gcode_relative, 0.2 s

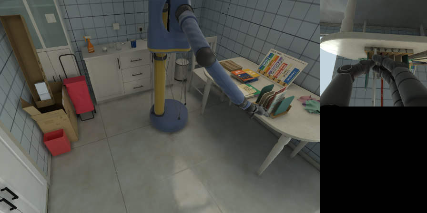R 752 -734 831, 79 38 -48, -44 90 0, 0, tips 0 -7 175, 15 5 177, -15 5 177. Base. Camera -89 -1807 1754, -2 77 -64, 100 3 1

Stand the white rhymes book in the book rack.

G91 G1 X0.6 Y0.2 Z-0.4
M100 (thumb) 0.0 0.8 0.1
M100 (index) 0.0 0.1 0.2
M100 (middle) 0.0 0.1 0.2
